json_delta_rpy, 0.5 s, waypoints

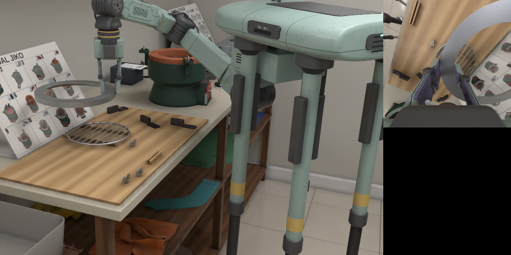R 400 419 193, 0 0 -100, 40 92 0, 29. Base. Camera -935 1023 606, 78 -53 -35, -55 -83 3

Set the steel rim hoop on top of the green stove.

{"arm": {"position": {"x": 82.1, "y": -118.6, "z": 32.0}, "rotation": {"roll": 0.2, "pitch": 0.1, "yaw": -35.4}, "grip": 0.15}, "base": {"forward": -0.3, "left": -0.1, "turn_left": 0.0}}
